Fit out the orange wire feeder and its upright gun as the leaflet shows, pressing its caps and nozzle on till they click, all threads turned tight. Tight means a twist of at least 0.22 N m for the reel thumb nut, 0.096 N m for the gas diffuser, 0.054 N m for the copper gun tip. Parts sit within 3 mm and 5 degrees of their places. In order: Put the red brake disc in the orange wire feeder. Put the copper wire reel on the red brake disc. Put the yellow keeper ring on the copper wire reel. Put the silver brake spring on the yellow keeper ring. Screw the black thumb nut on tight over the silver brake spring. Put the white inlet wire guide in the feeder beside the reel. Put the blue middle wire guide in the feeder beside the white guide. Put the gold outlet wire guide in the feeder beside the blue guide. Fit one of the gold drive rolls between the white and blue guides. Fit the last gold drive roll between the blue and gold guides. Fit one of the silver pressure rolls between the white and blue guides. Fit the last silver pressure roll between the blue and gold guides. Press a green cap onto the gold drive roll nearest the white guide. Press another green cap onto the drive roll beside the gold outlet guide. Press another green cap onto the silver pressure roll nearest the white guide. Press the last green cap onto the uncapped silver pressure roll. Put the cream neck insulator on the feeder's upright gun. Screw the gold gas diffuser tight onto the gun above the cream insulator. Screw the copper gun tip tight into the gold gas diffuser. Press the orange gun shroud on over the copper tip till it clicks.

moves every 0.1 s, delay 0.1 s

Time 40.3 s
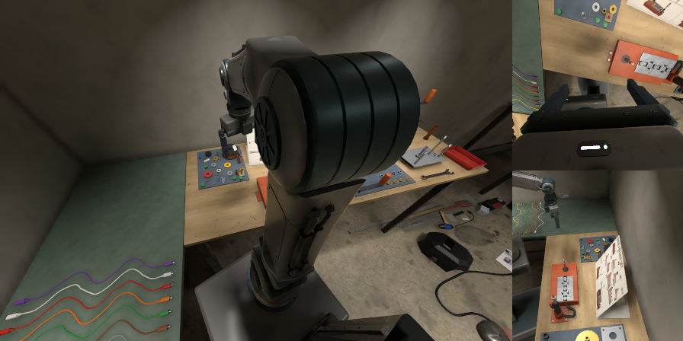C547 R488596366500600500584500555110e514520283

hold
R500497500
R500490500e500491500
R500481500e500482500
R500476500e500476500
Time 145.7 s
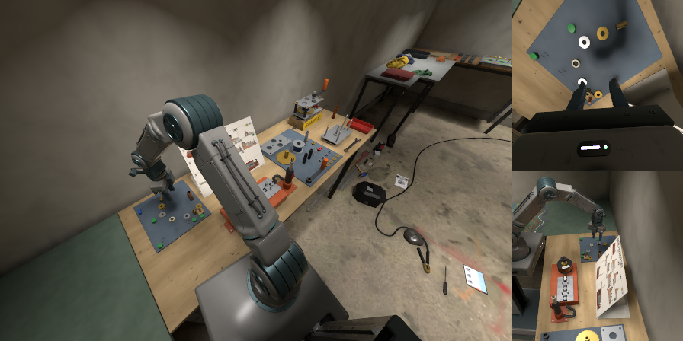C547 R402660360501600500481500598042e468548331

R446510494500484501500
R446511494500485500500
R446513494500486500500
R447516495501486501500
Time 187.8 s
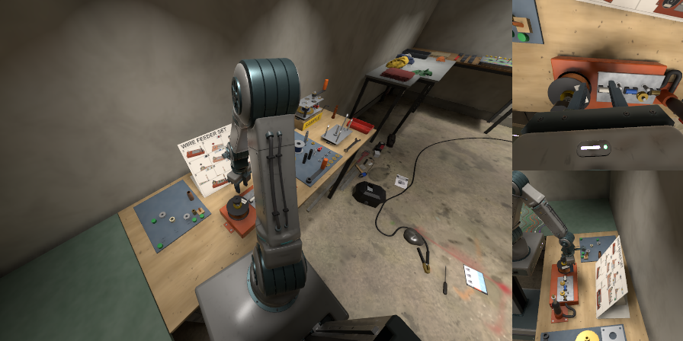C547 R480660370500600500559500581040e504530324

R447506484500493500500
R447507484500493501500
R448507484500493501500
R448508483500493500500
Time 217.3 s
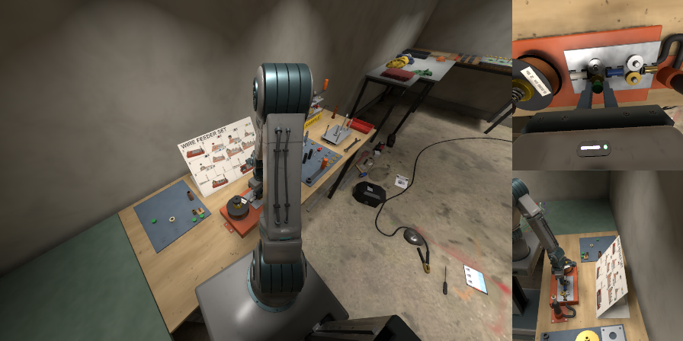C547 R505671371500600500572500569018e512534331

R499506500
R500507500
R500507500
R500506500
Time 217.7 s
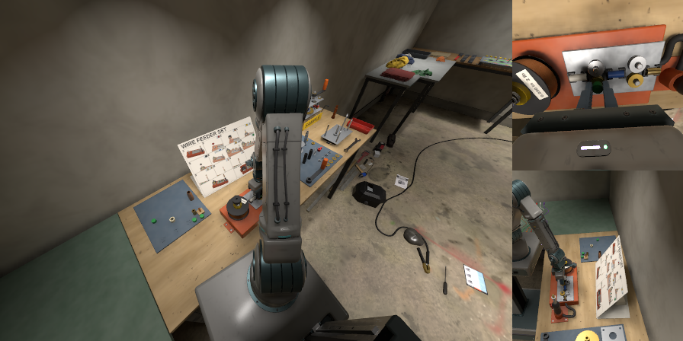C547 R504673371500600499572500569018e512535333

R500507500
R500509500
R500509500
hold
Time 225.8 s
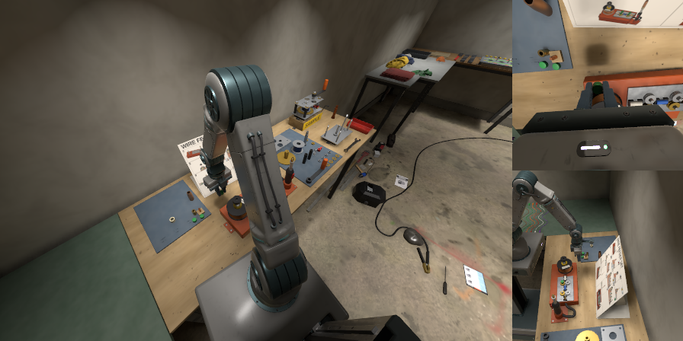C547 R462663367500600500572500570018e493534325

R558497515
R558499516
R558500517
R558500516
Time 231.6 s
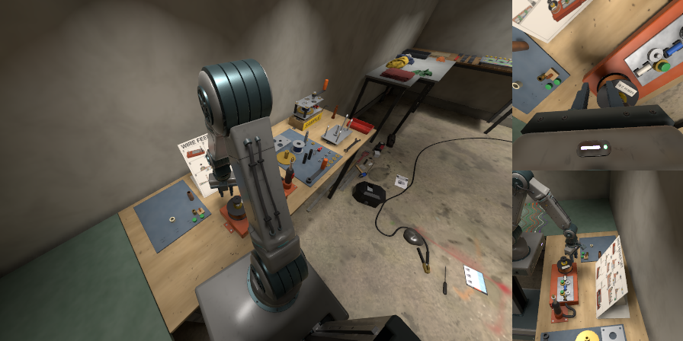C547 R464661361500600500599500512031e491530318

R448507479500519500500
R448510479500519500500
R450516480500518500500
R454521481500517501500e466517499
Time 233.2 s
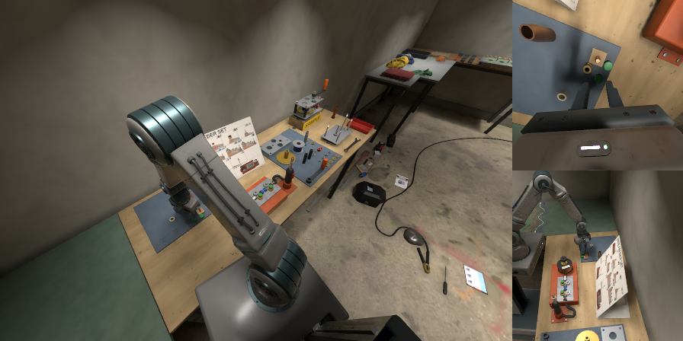C547 R426678346500600500593500464031e461544316

R501504499
R502510498
R502519498
R502523499
R501521499
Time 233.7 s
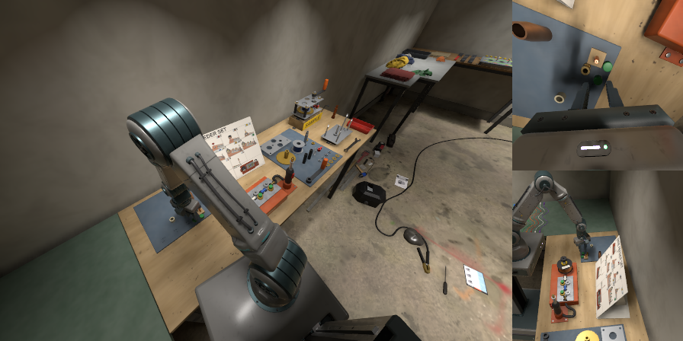C547 R427682345500600500593500464031e459546318

R500515500
R500509500
hold
R500501500
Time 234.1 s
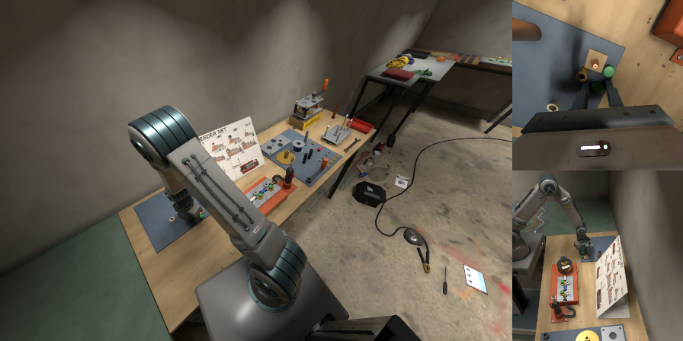C547 R427688345500600500593500464031e456550320

hold
R500500500500500500476
hold
hold
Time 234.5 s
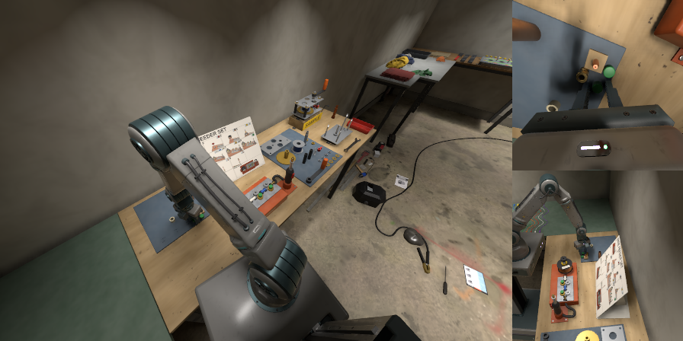C547 R427689345500600500593500464019e456551320

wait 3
R500493500
R501485501
R506475505500497501500
R514470510500494500500
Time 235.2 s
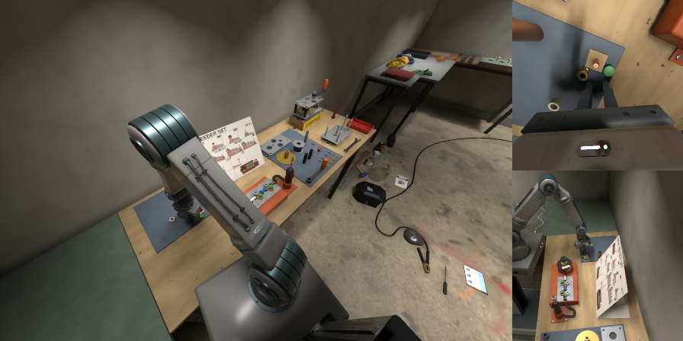C547 R427686345500600500593500464018e457549319

R525469520500488500500
R534472528500483500500
R539479533500480500500
R539485533500480500500
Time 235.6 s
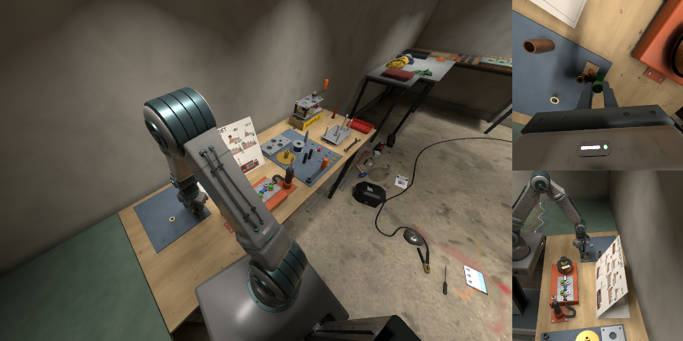C547 R436674353499600500598501479018e470541320

R538489530500480499500
R539489527500479499500
R540489523500479500500
R542489520500480500500
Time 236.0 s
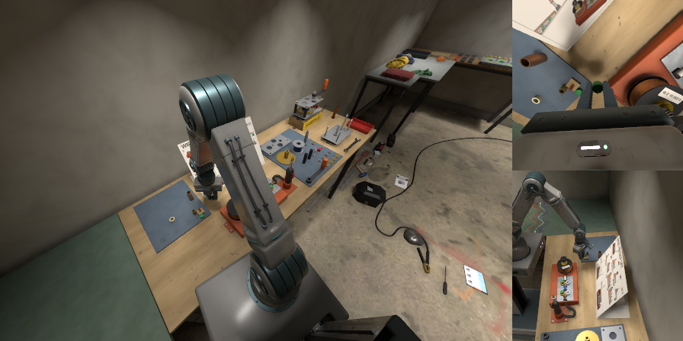C547 R451669365500600500600500508018e483537326

R543490516500480500500
R544489513500479499500
R546489511500479500500
R548489508500479500500
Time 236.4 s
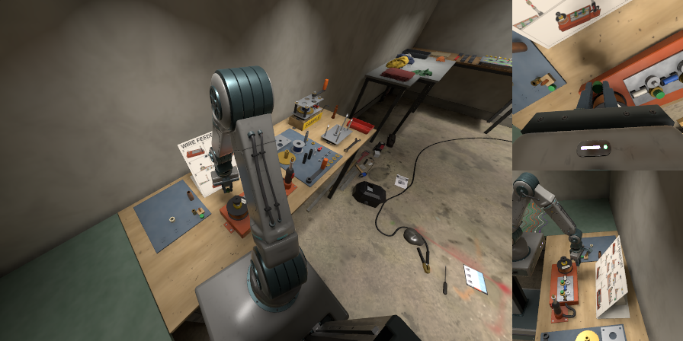C547 R468665372500600500593500536018e495534328

R552492506500480500500
R553495505500480499500
R546503504500483499500
R536510503500488500500
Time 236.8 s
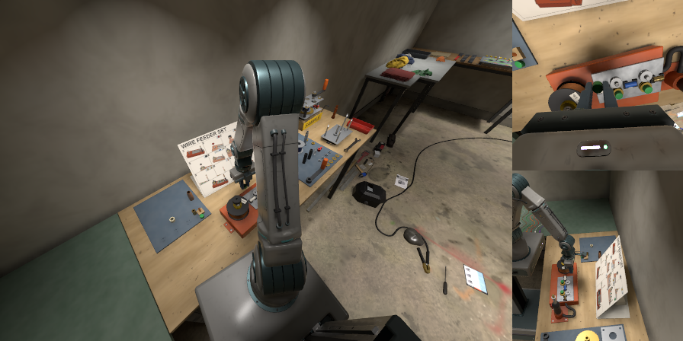C547 R489661375500600500580500560018e508532326

R521515502500493500500
R511514501
R503510500
R501506500
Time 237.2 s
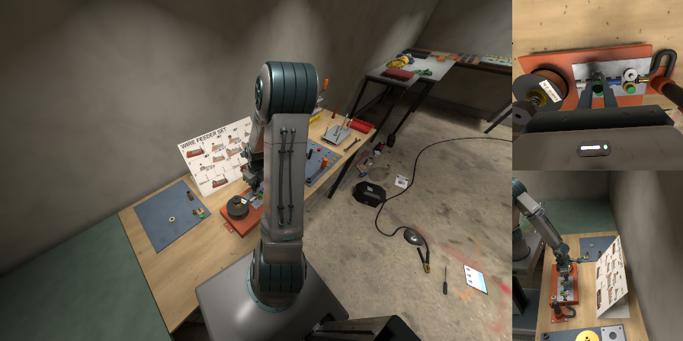C547 R499666376500600500572500570018e513533330

R500503500
hold
hold
hold
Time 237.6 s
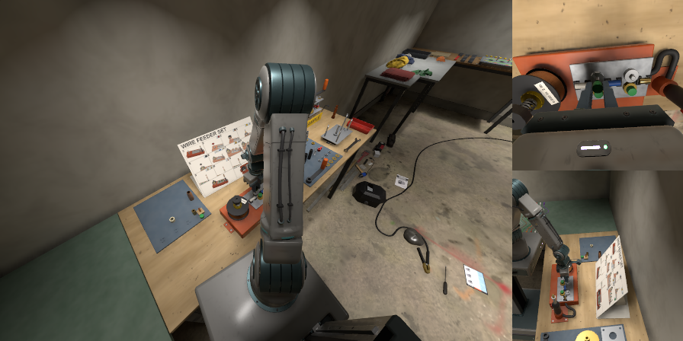C547 R499668376500600500572500570018e513534331

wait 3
R500501501
R499503501
R499506501
R499506501
R500506501
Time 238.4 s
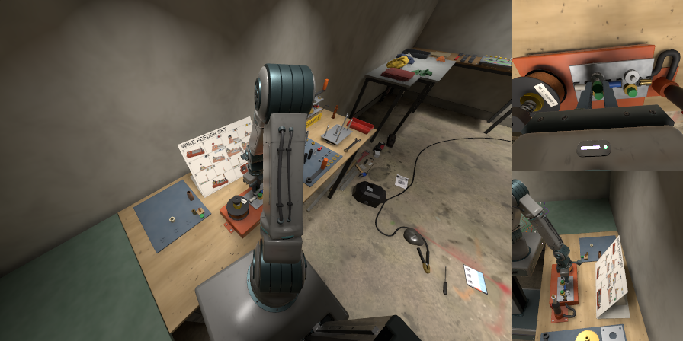C547 R499669377500600500572500570018e513535332

R500506500
R500506499
R500506500
R500506500
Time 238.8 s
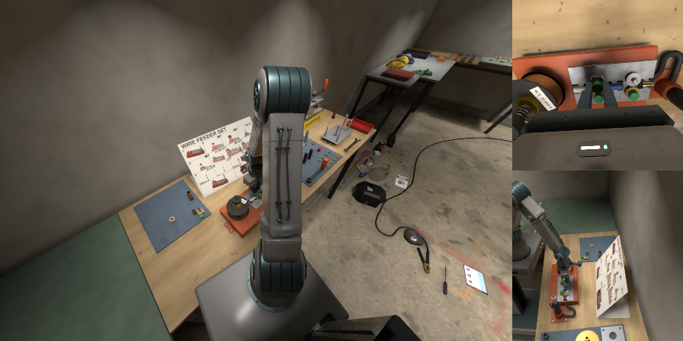C547 R499671377500600500572500570018e512536334

R500506500
R500506500
R500506500
R500507500
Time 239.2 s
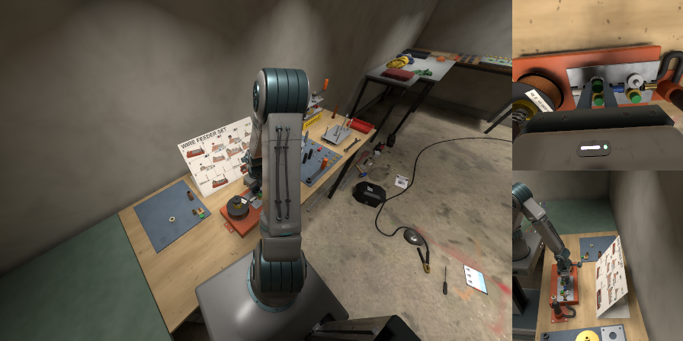C547 R499673377500600500572500570018e512537336

R500510500
R500510500
hold
hold
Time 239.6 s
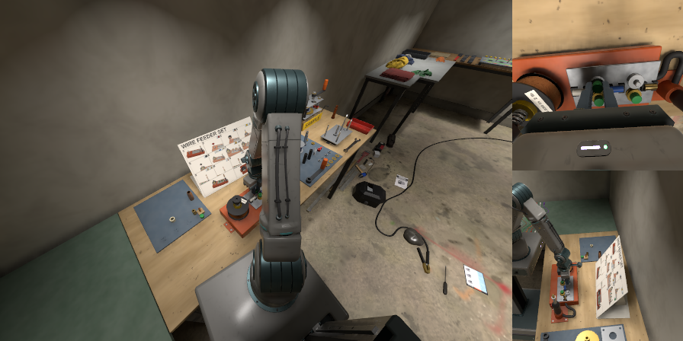C547 R499674377500600501572500570018e512538337

R500505500
R500501500500500500510
R500500500
hold
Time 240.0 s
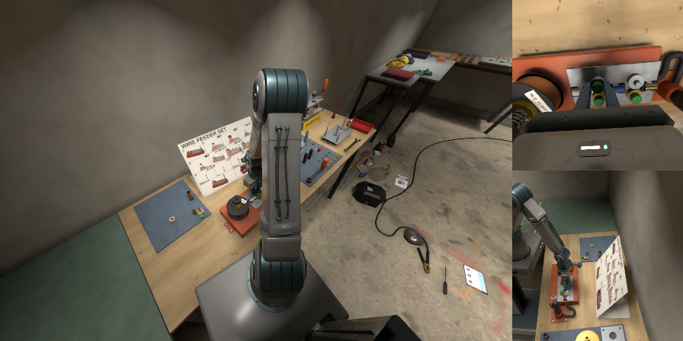C547 R499674377500600501572500570028e512538336

R500499500
R500498500
R500493500
R499487499
R493479497500501501500
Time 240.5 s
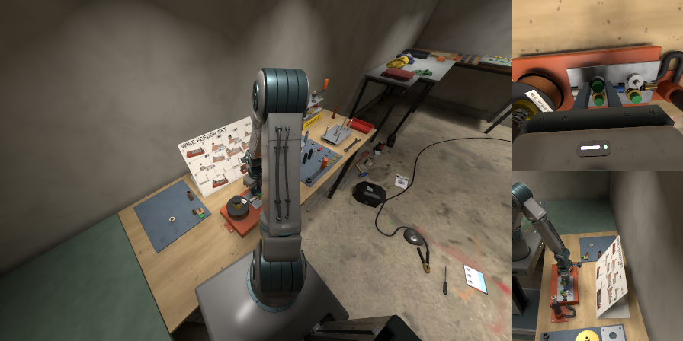C547 R499673377500600501572500570028e512537335

R485474494
R471476489500503500500
R459481484500504500500
R451488481499505500500
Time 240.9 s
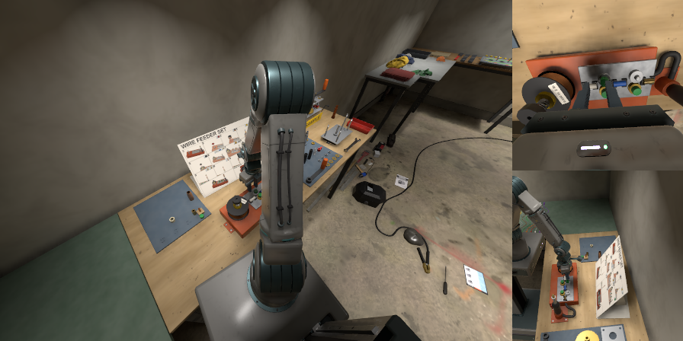C547 R493664374499600501573500568028e510532328

R451493481499505500503
R451497481500506500500
R450499481500506500500
R450500480500506500500e478502497
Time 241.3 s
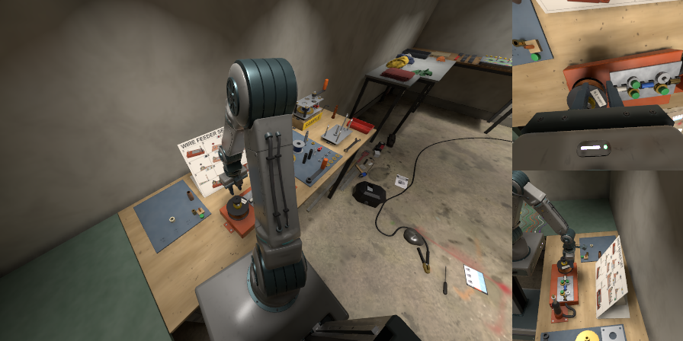C547 R474660366500600500578500563031e501530322

R450502480500506500500
R451506481500506500500
R452511481499506500500
R454517482499505500500
